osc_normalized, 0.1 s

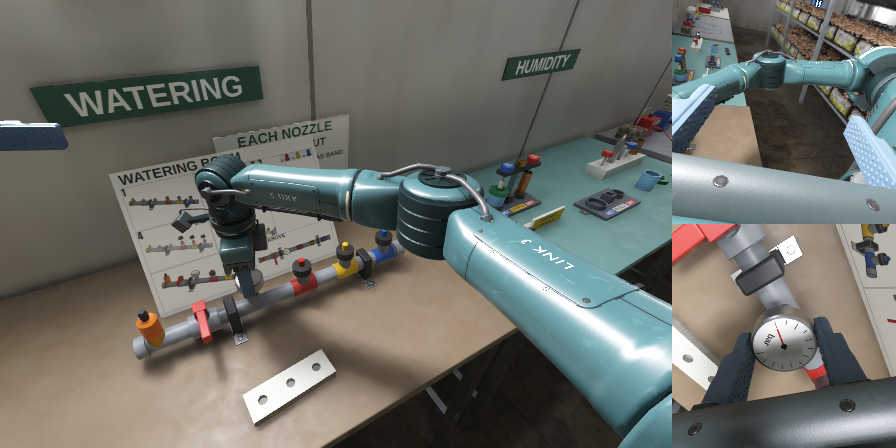R 547 17 114, 0 -1 -100, 100 -7 0, 50. L 361 141 449, -8 -99 -7, -100 8 0, 110. Base. Camera 112 -24 549, 77 -22 -60, -28 -96 0

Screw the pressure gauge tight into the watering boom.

[0.000, 0.000, 0.000, 0.000, -0.003, -0.319, 0.18, 0.000, 0.000, 0.000, 0.000, 0.000, 0.000, -1.00, 0.000, 0.000, 0.000]
